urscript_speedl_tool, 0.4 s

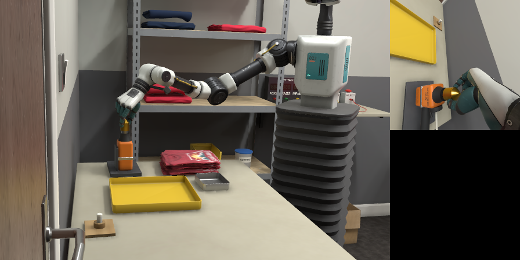R -256 341 1718, -28 95 13, -42 0 -91, 17, tips 15 24 124, 15 69 125, 7 45 63, -10 42 56, -22 41 51. Base. Camera 539, 1 20 98, 100 -4 0

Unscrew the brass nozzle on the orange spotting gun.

speedl(in_tool([0.003, -0.003, 0.000, -0.59, -0.32, -1.41]), a=5)
rq_move(250)
set_thumb([0.000, 0.000, 0.000])
set_index([0.000, 0.000, 0.000])
set_middle([0.000, 0.000, 0.000])
set_ring([0.000, 0.000, 0.000])
set_little([0.000, 0.000, 0.000])
set_base([0.000, 0.000, 0.000])
